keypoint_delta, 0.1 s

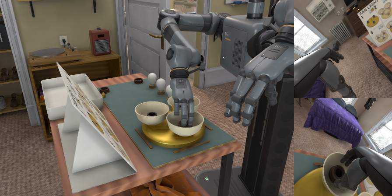R 118 420 753, 0 100 -5, -2 -5 -100, 52, tips 17 12 124, 27 81 125, 6 81 125, -13 40 66. L 217 241 473, 0 100 0, 88 0 47, 96, tips 17 13 122, 29 -106 123, 6 -107 125, -18 -107 121. Camera 518, -1 41 91, 100 3 0

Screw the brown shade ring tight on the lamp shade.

R497500499482500502527500499t500500500i500500500m500501500r500500500 L500500500
